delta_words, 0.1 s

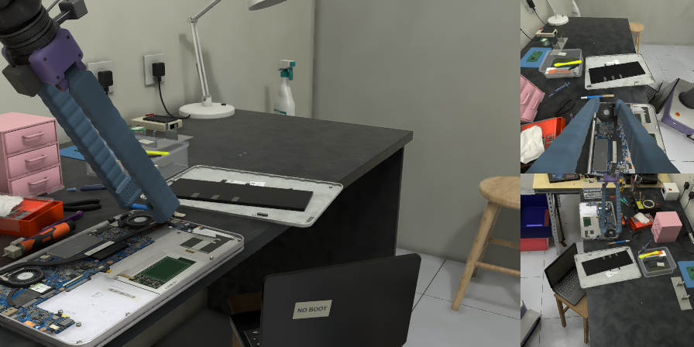R -180 310 844, 28 82 49, 82 6 -57, 53. Camera 363, 0 30 95, 100 0 0

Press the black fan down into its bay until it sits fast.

R up 1
